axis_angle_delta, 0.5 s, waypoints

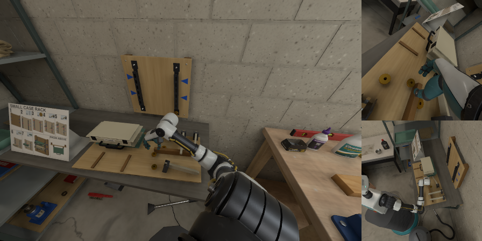R 472 -349 82, 0 -3 -100, 87 49 -1, 44, tips 15 18 125, 24 76 126, 6 77 125, -10 40 66, -21 39 59. Base. Head -51 36. Camera 59 -74 632, 49 -63 -60, -78 -63 2

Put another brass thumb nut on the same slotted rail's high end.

position: 0.0 0.5 -5.2; rotation: 0.97 0.22 -0.14 2.1; gripper: 4.4; thumb: 0.1 0.0 0.0; index: 0.0 0.0 0.0; middle: 0.0 0.0 0.0; ring: 0.0 0.0 0.0; little: 0.0 0.0 0.0
base: 0.0 0.0 0.0
head: 0.1 0.0
